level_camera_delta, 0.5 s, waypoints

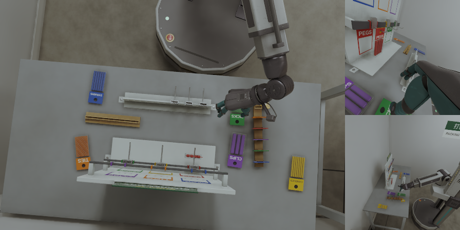R 216 1228 128, -4 95 -29, -100 -2 8, 69, tips 15 5 123, 24 89 123, 6 89 123, -9 31 78, -18 32 70. Base. Camera 2066, 0 99 10, 100 0 0

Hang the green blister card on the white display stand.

R534527529539499496501t500500500i500500500m500500500r500500500l500500500 B500500500
